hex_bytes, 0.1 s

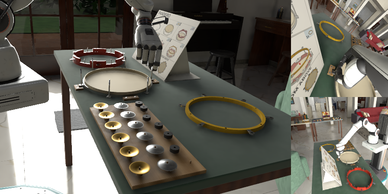R 48 374 1210, -1 100 -4, 26 -3 -96, 0, tips 24 56 154, 26 76 157, 9 63 89, -14 60 80, -31 60 72. Base. Camera 426, 2 38 92, 100 -6 0

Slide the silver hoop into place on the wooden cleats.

7FE8147FC800800800FFF800800800800800800800800800800800800800800800800800800
